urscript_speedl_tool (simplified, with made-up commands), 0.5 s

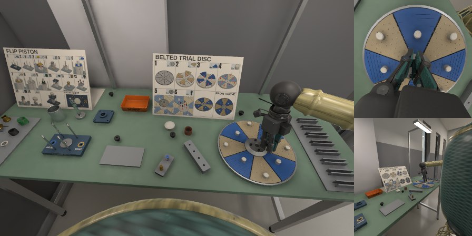R 370 555 369, 9 97 -20, -91 0 -42, 8. Base. Head 17 47. Camera 613, 0 73 69, 100 0 0

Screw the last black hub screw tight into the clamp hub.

speedl(in_tool([-0.014, 0.027, -0.003, -0.42, 0.00, 1.90]), a=5)
rq_move(255)
set_base([0.000, 0.000, 0.000])
set_head([0.00, 0.00])
